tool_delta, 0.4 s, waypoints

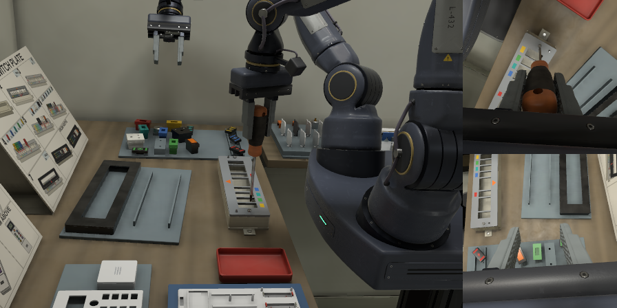R -145 264 1240, 6 75 -66, -100 0 -9, 49. L 72 312 873, 1 100 0, -86 1 -50, 33. Base. Camera 529, 3 38 92, 100 -7 0

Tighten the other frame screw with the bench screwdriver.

L499500512499500472467
